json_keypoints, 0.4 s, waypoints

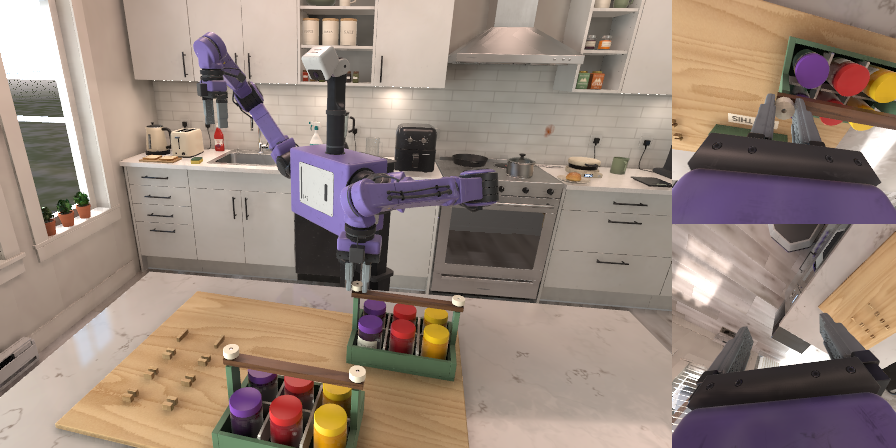R 387 -175 1402, 0 0 -100, 0 100 0, 94. L 322 450 1096, 0 0 -100, -66 75 0, 26. Base. Camera 867 1063 1564, -57 -74 -36, -79 61 2
{"right": {"points": [386.5, -174.8, 1522.0, 386.8, -231.7, 1402.0, 386.5, -117.7, 1402.1]}, "left": {"points": [321.6, 450.1, 1215.5, 306.5, 467.2, 1095.4, 337.0, 432.4, 1095.6]}, "base": [0.0, 0.0, 0.000]}

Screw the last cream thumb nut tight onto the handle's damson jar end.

{"right": {"points": [386.1, -174.4, 1521.7, 386.5, -231.4, 1401.7, 386.2, -117.4, 1401.7]}, "left": {"points": [321.7, 450.1, 1213.5, 300.7, 472.0, 1093.4, 342.8, 427.5, 1093.6]}, "base": [0.1, 0.0, 0.000]}
